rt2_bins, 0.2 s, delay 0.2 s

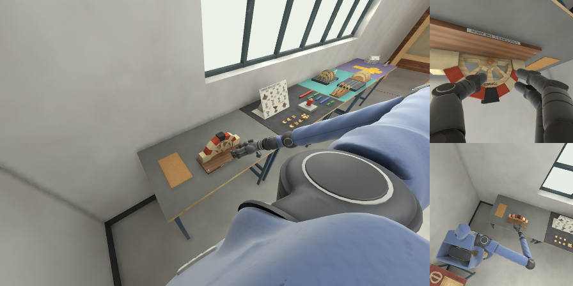R 527 -596 129, 72 34 -61, -31 94 16, 57, tips 0 -41 177, 15 39 178, -15 39 178. Base. Head -40 45. Camera 113 -63 876, 54 -45 -71, -64 -76 0

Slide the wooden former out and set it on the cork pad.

0 137 129 113 133 122 100 158 128 128 128 128 128 128 128 128 128 128 128 128 128 128
